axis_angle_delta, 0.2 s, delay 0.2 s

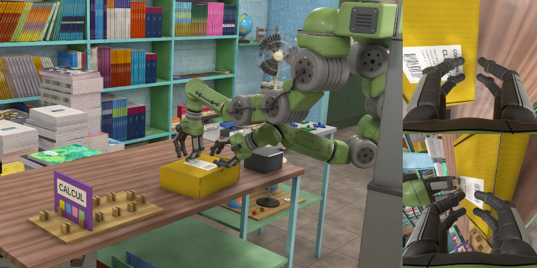R 514 -33 123, 85 -4 -53, -53 3 -85, 15, tips 18 -15 146, 18 16 146, -18 14 145, -18 -16 146. L 655 -45 96, 14 -1 -99, 99 -6 14, 24, tips 18 22 147, 18 -18 145, -18 -17 145, -18 22 147. Base. Camera -426 1523 675, 53 -81 -25, -83 -55 4

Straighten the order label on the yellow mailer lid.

right position: 0.2 0.0 -0.3; rotation: 0.12 0.94 0.32 0.2; gripper: 1.5; thumb: 0.0 0.1 0.0; index: 0.0 0.0 0.0; middle: 0.0 0.3 0.1; ring: 0.0 0.0 0.0
left position: -0.1 0.2 -1.0; rotation: 0.64 -0.76 -0.10 0.3; gripper: 3.1; thumb: 0.0 0.0 0.0; index: 0.0 -0.7 0.3; middle: 0.0 -1.0 0.3; ring: 0.0 0.0 0.0
base: 0.0 0.0 0.0
